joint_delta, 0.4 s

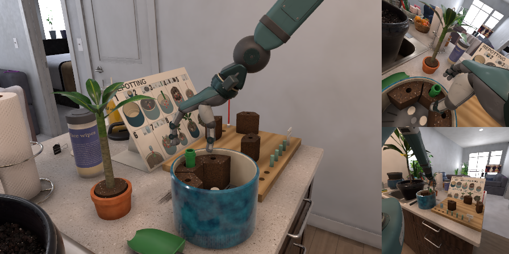R joints -49 33 107 1 23, 430 473 1091, -13 20 -97, 85 52 -1, 75, tips 15 2 124, 24 92 125, 7 92 125. Torso joints 790. Base. Camera -84 759 1358, 82 -45 -36, -49 -87 -3

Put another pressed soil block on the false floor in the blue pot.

R527517397715174501t500499500i500500500m500501500 B500500500
